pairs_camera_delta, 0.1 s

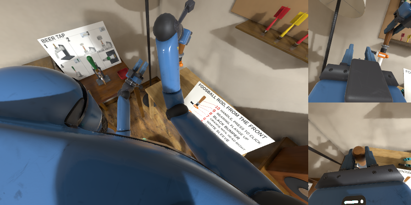R 147 -315 499, 50 -37 79, 82 50 -28, 32. L -65 -237 614, 54 -84 -7, 75 52 -42, 37. Base. Camera 730, 0 -49 -87

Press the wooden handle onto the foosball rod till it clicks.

R: position x=+1 y=-1 z=+0 grip=+16 | L: position x=+0 y=+0 z=+0 | base forward=+0 left=+0 turn_left=+0.0
